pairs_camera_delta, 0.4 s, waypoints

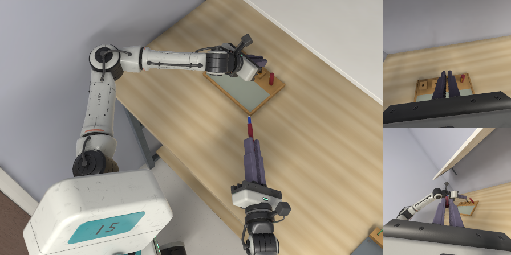R 151 42 1264, -4 -89 46, 76 27 59, 12. L 217 -207 1579, 58 -12 81, 67 64 -39, 7. Camera 1404, -8 -46 -89

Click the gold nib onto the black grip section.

R: position x=+0 y=+0 z=+0 grip=-11 | L: position x=+1 y=+3 z=+5 rotation rx=-0.1 ry=-0.6 rz=+0.4 grip=-7
